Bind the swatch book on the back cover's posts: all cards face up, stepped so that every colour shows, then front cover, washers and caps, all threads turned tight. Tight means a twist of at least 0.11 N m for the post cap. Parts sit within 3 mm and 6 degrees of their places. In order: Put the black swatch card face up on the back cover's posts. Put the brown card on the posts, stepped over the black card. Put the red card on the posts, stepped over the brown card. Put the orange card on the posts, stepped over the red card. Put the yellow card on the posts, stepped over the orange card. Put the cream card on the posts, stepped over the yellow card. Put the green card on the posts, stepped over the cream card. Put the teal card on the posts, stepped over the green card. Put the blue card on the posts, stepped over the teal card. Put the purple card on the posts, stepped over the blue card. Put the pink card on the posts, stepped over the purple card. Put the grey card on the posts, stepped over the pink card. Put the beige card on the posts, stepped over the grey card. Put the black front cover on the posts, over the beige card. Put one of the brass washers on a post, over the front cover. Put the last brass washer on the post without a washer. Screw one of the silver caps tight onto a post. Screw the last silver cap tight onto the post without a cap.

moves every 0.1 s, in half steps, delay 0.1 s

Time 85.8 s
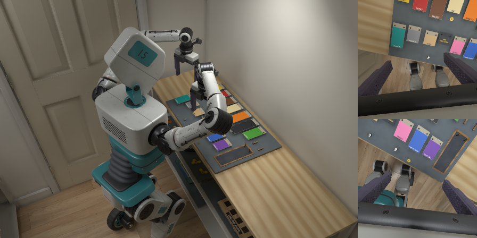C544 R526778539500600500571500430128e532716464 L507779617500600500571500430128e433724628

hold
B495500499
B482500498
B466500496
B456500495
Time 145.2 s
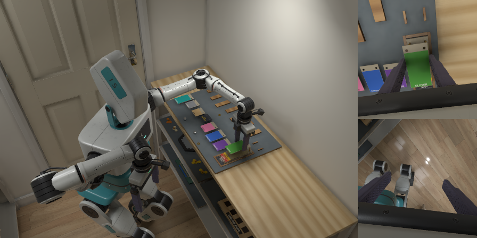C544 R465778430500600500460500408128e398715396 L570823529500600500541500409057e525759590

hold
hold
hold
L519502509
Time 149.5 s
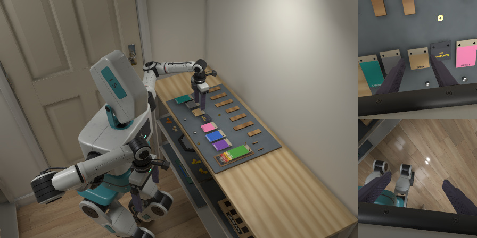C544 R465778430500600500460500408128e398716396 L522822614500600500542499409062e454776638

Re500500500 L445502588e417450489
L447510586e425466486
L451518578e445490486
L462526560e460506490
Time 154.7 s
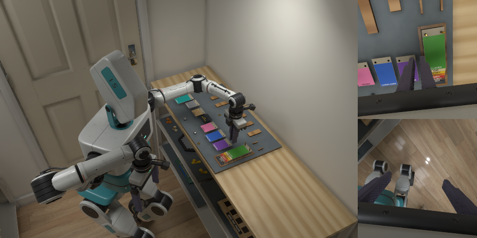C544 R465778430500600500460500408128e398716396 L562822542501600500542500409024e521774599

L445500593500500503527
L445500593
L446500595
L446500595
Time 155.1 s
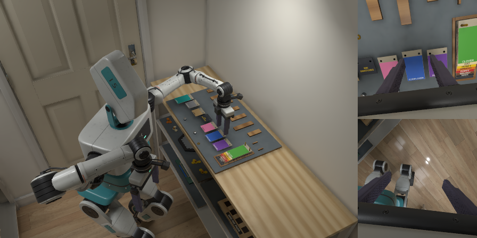C544 R465778430500600500460500408128e398716396 L550822563501600500542499409062e506772618

L447500594
L446500592
L445500593
L447500594
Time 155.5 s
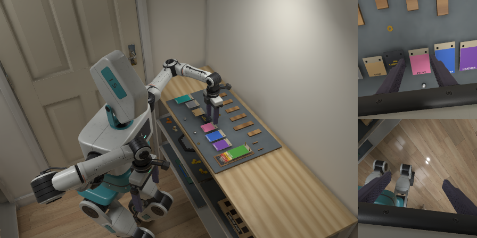C544 R465778430500600500460500408128e398716396 L538822583501600500542499409062e486769632

L447500594e402490525
L446500592e401498518
L446500592
L447500594
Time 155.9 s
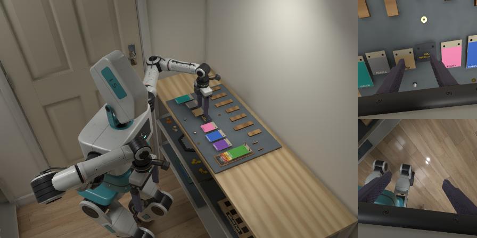C544 R465778430500600500460500408128e398716396 L525822606501600499542499409062e457766638

L447500594
L447500594e418500493
L447500594e433504490
L448508591e439504488
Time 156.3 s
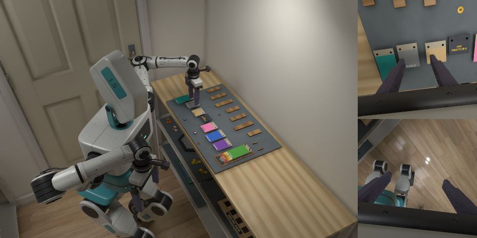C544 R465778430500600500460500408128e398716396 L514822624501600499542499409062e443766638

L451518586e446506488
L463528565
L475532543
L488520521
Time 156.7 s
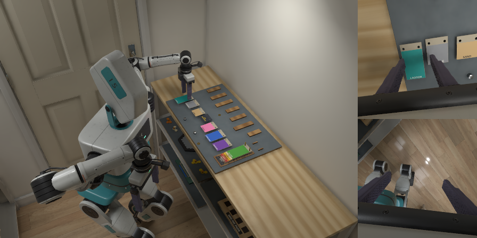C544 R465778430500600500460500408128e398716396 L505827641500600499542499409062e431767635

hold
hold
L500500500
hold
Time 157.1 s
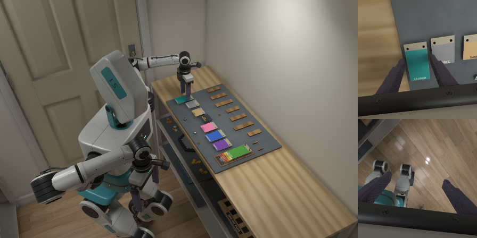C544 R465778430500600500460500408128e398716396 L504828642500600500542500409062e430767635

L500504500
L498510501500502500500
L498516501
L500516500
L501514502
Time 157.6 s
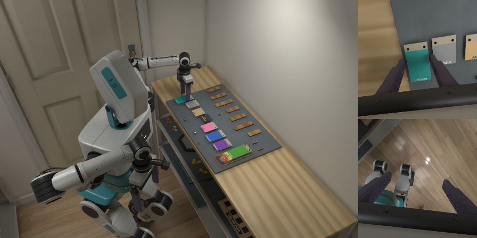C544 R465778430500600500460500408128e398716396 L504830643500600500541500409062e429768635

L501512502
L500510500
hold
hold
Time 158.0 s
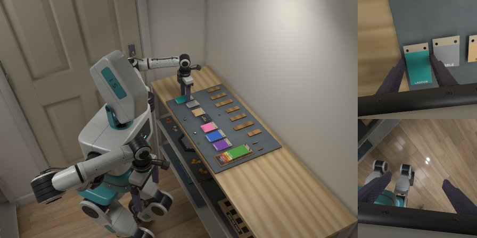C544 R465778430500600500460500408128e398716396 L504833643500600500541500409062e429768635

L500500500500500500495
hold
L500500500500500500495
L500500500500500500495
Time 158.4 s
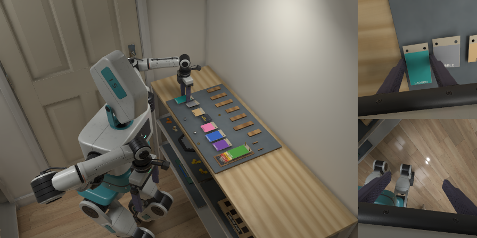C544 R465778430500600500460500408128e398716396 L504833643500600500541500409057e429768635

hold
L500500500500500500495
L500498500500500500504
L500492500
L502480496
L510458483
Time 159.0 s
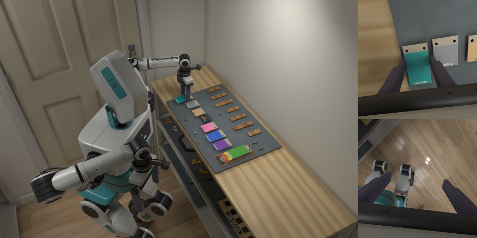C544 R465778430500600500460500408128e398716396 L504832643500600500541500409057e429768635

L521442462
L537454435e538496511
L547478416e555502514
L554494408
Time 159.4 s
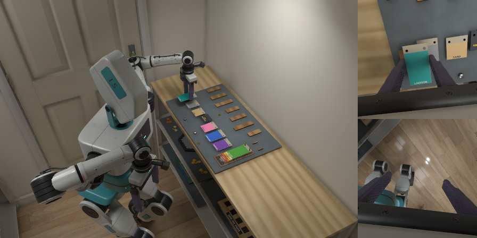C544 R465778430500600500460500408128e398715396 L512822630500600500541500409057e438766637

L554498405
L553500404
L554500405
L554500405
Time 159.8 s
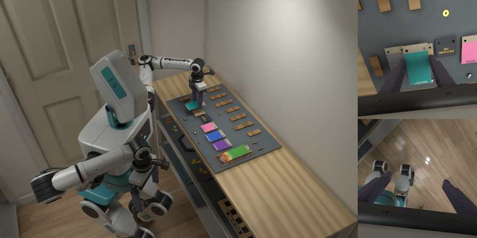C544 R465778430500600500460500408128e398715396 L522821611500600501541501409057e451765638

L554500405
L554500405
L554502405
L554502405
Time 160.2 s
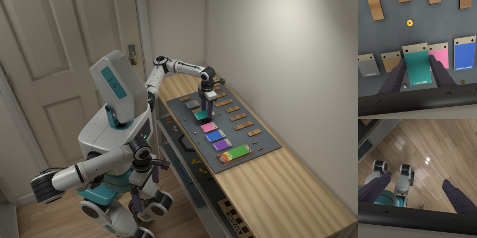C544 R465778430500600500460500408128e398715396 L534821590500600500541501409057e473767636

L555500407
L555500407
L554500405
L554500405e587510433
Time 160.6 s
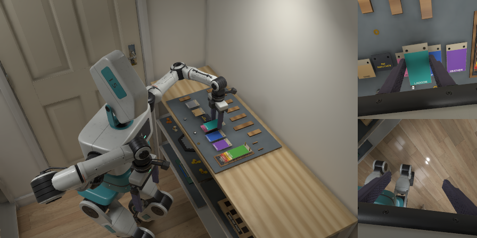C544 R465778430500600500460500408128e398715396 L546822569499600500541500409057e496771626

L554500405e579502429
L554500405
L554500405
L554500408
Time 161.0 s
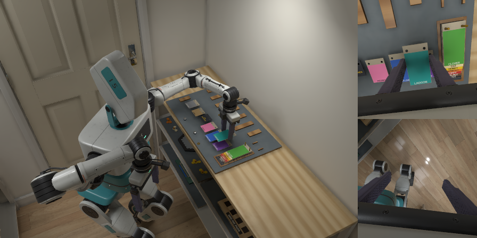C544 R465778430500600500460500408128e398716396 L558822548499600500541501409057e514773610

L552502412
L543506426
L531508447
L518504474
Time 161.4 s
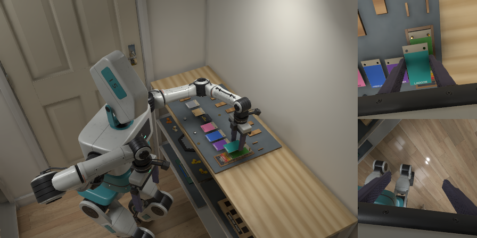C544 R465778429500600500460500408128e398716396 L568823529499600500541501409057e527774588

hold
L500500500
hold
L503502500500498500500
